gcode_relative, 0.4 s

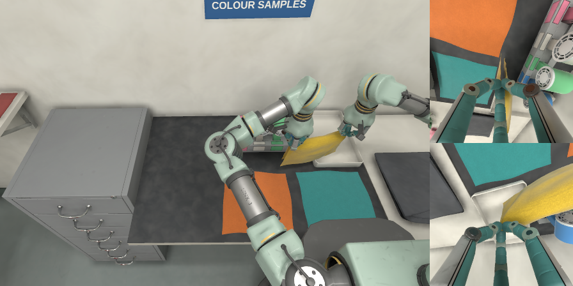R 545 -100 185, 16 -10 -98, 73 68 5, 0, tips 0 -7 147, 7 6 147, -9 4 148. L 499 109 187, 4 -6 -100, 73 68 -1, 0, tips 0 8 147, 6 -4 145, -5 -6 147. Base. Camera -50 390 892, 63 -1 -78, -4 -100 -2

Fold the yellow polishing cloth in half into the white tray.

T1 G91 G1 X57.5 Y-20.9 Z-0.4 A-3.7 B-5.8 C16.5 S17.4
T2 G91 G1 X2.6 Y-48.4 Z-0.4 A-1.2 B-1.3 C16.3 S13.4
